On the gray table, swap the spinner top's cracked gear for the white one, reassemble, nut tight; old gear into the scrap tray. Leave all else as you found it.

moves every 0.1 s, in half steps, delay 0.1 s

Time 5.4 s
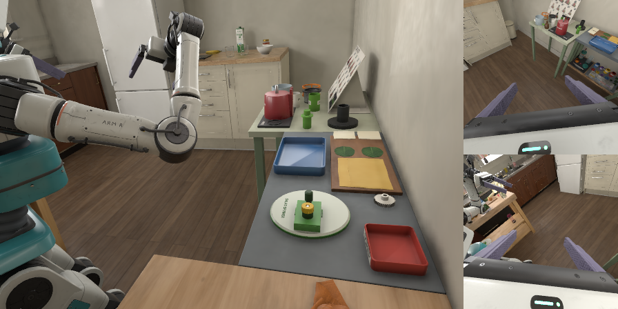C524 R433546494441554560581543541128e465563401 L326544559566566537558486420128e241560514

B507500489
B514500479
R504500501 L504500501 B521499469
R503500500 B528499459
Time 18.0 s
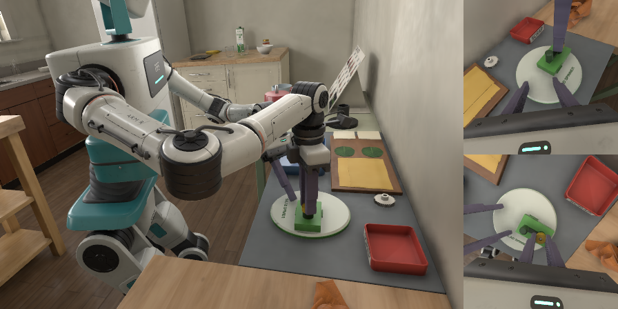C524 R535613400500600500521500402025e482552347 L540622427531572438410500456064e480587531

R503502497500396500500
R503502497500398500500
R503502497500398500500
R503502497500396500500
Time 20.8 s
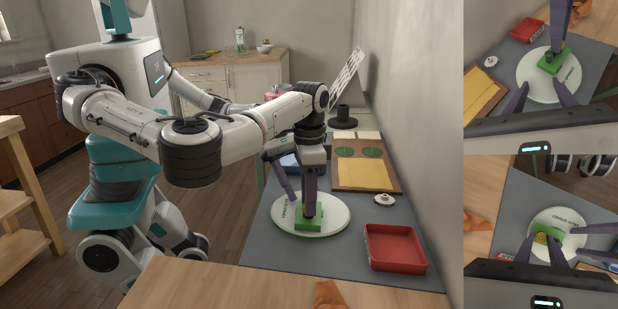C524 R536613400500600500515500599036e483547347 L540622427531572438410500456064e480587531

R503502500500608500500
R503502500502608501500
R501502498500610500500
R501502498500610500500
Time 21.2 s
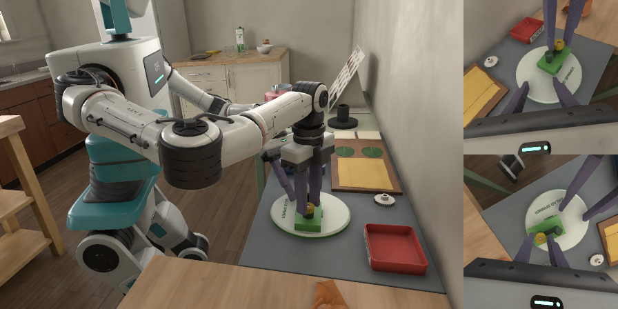C524 R536613400500600500584500555036e483548347 L540622427531572438410500456064e480587531

R503502500500608500500
R503502500500608500500
R502502501500608500500
R500502500500608500500
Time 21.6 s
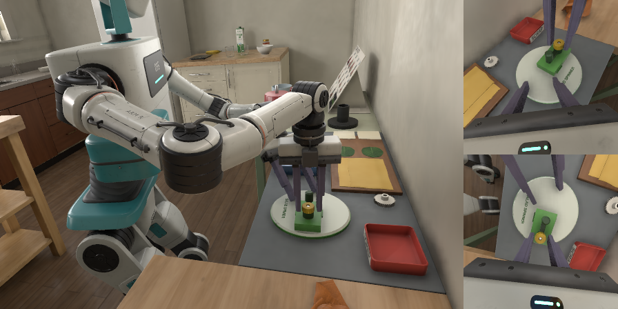C524 R536613400500600500597500475036e483550347 L540622427531572438410500456064e480587531

R501504498500610500500
R503504500500610500500
R503502500500608500500e500500500
R501502498500608500500
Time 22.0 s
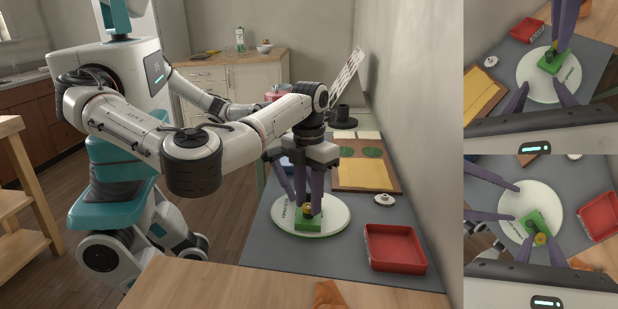C524 R536613400500600500546500411036e483552347 L540622427531572438410500456064e480587531

R501502498500610500500
R501502498500608500500
R503502500500608500500
R503502500500610500500
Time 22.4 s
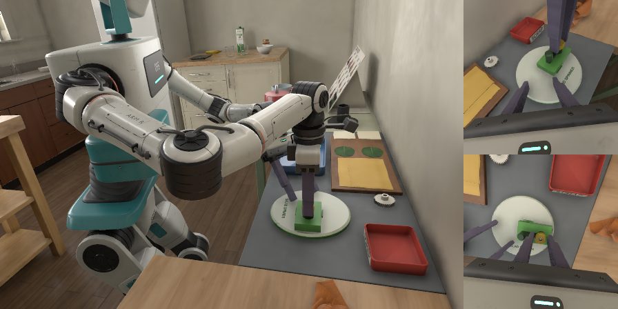C524 R536613400500600500465500406036e482552347 L540622427531572438410500456064e480587531

R503502500500610500500
R501502498500608500500
R501502498500608500500
R503502500500606500500
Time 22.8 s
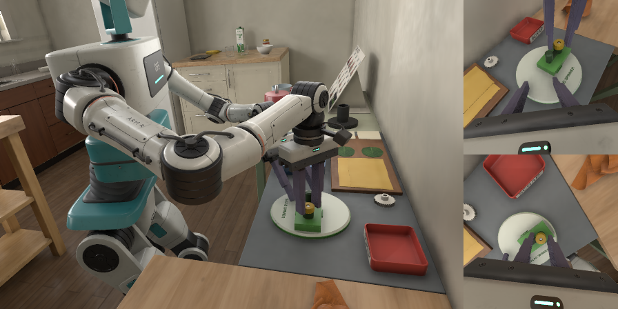C524 R536613400500600500407500463036e482555348 L540622427531572438410500456064e480587531

R502502501500596500500
R501502498500580500500
R501502498502546501500
R503502500502516501500
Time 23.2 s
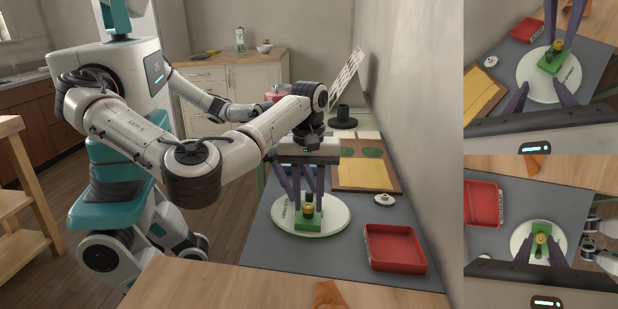C524 R536613400501600500406501534036e482557349 L540622427531572438410500456064e480587531

hold
hold
R501504498499498502464
hold
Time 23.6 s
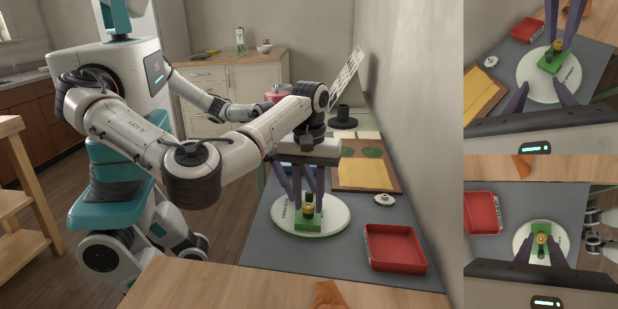C524 R536613400500600500409500540036e482557349 L540622427531572438410500456064e480587531

R502502501500500500500
hold
hold
hold
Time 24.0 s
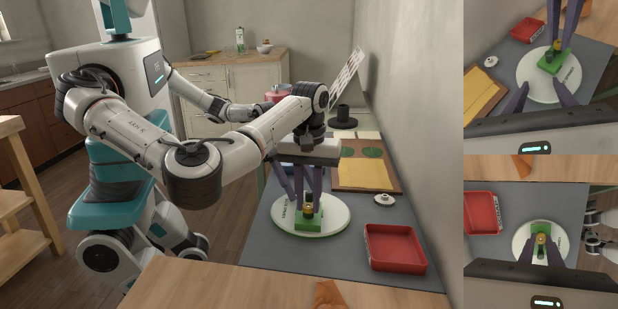C524 R535614400500600500408500540026e482557349 L540622427531572438410500455064e480587531

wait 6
R504500501500466500500
R504500501500430500500
R503500503500408500500
R502500501503396500500
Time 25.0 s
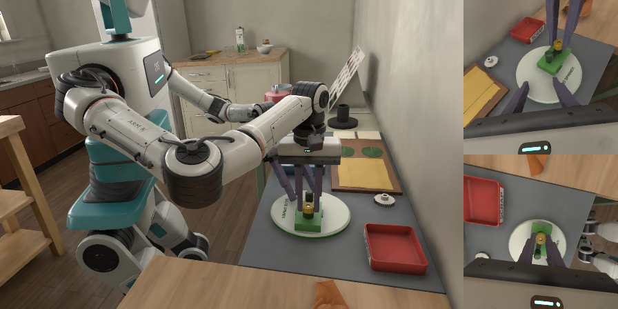C524 R535613400500600499403500523026e482556349 L540622427531572438411500455064e480587531

R502500501503392500500
R502500501500392500500
R502500501500390500500
R502500501502390501500
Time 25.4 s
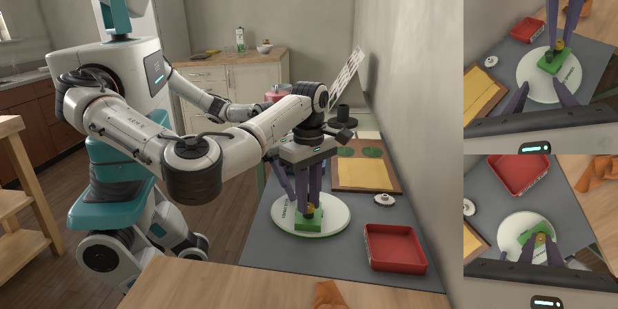C524 R536613400500600500421500439026e482554348 L540622427531572438411500455064e480587531

R503500500502392501500
R503500500500392500500
R503500500500390500500
R503500500500390500500
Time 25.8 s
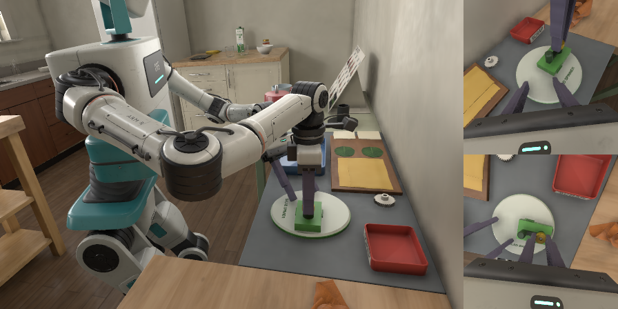C524 R535613400500600500492500400025e482553347 L540622427531572438411500455064e480587531

R503500500500392500500
R504500501500392500500
R504500501500390500500
R504500501500390500500
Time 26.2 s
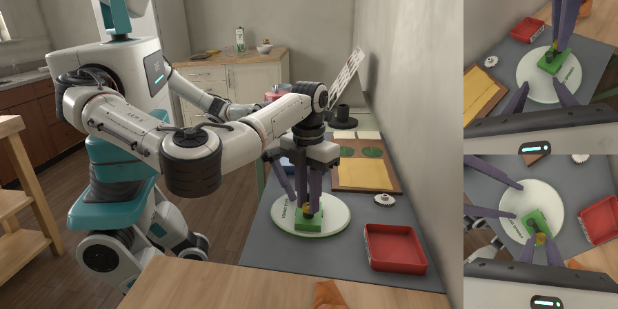C524 R535613400500600500560500420025e482551347 L540622427531572438411500455064e480587531

R503500500500392500500
R503500500500392500500
R502500501500390500500
R502500501500390500500e503488500
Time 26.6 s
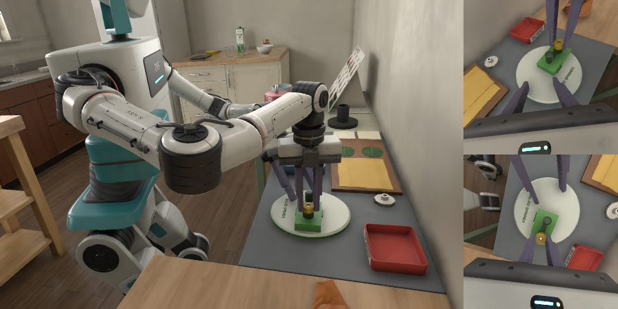C524 R536613400500600500600500502025e483549347 L540622427531572438411500455064e480587531

R502500501500392500500
R502500501500392500500
R502500501500390500500
R502500501500390500500
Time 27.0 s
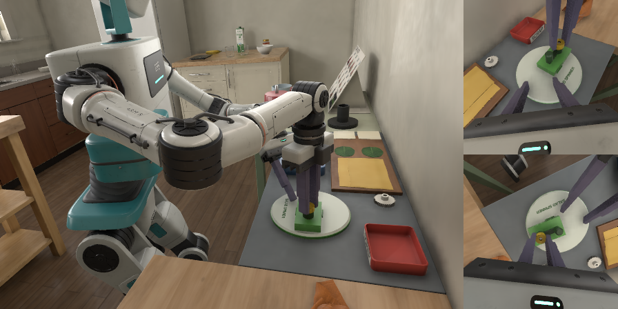C524 R536613400500600500566500575025e483547347 L540622427531572438411500455064e480587531

R502500501500390500500
R502500501500394500500
R502500501500404500500
R503500500500420500511
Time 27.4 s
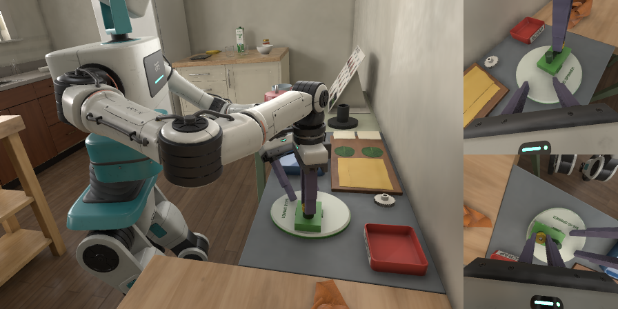C524 R536613400500600500489500599025e483546346 L540622427531572438411500455064e480587531

R503500500500452500500
hold
hold
R501502498
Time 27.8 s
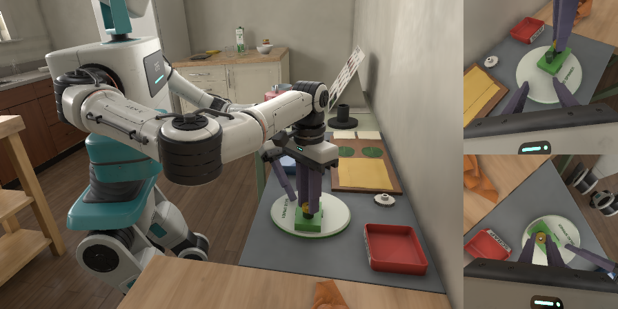C524 R536613400500600500452500588035e483546346 L540622427531572438410500455064e480587531

hold
R501504498499506502500
R501502498500534500500
R501502498500566500500
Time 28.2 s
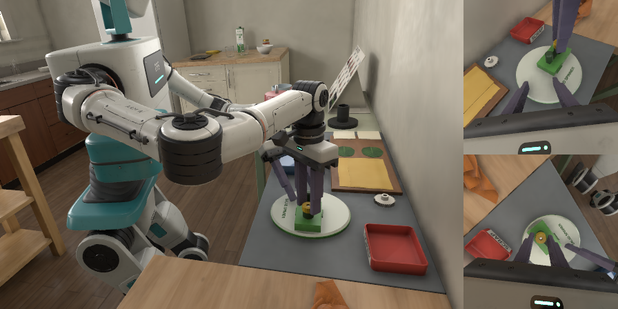C524 R536613400500600500454500589036e483546347 L540622427531572438410500455064e480587531

R501502498500590500500
R503504500502602501500
R502504501502608501500e500500500
R500502500500610500500
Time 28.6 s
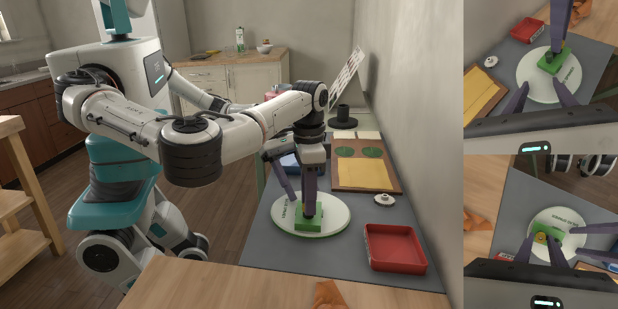C524 R536613400500600500515500599036e483547347 L540622427531572438410500456064e480587531

R501500498500608500500
R501502498500608500500
R503502500500610500500
R502502501502608501500
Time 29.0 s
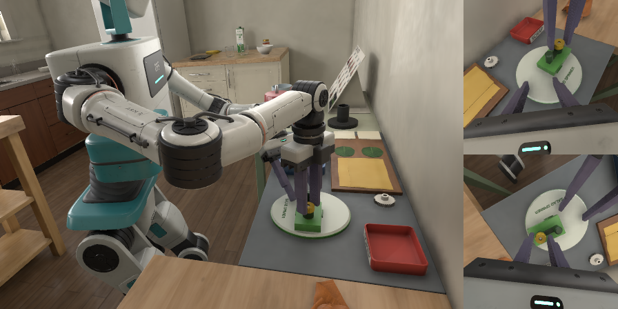C524 R536613400500600500584500555036e483548347 L540622427531572438410500456064e480587531

R503502500502608501500
R501502498500610500500
R501504498500610500500
R501502498500608500500
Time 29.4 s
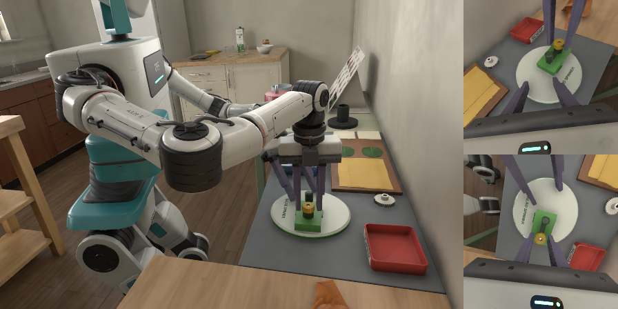C524 R536613400500600500599500485036e483549347 L540622427531572438410500456064e480587531

R503502500500608500500
R502502501500608500500
R503502500500610500500
R501502498500610500500
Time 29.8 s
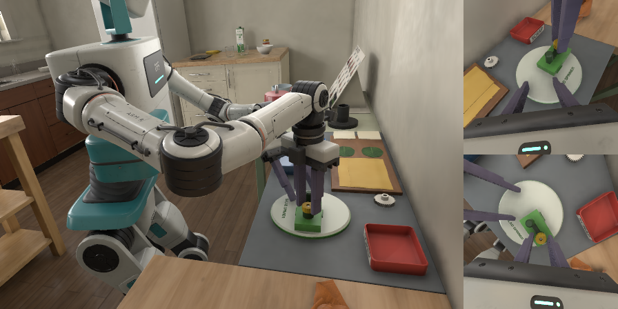C524 R536613400500600500546500411036e482551347 L540622427531572438410500456064e480587531

R501502498500608500500
R501502498500608500500e502500501
R503502500500608500500
R503502500500610500500
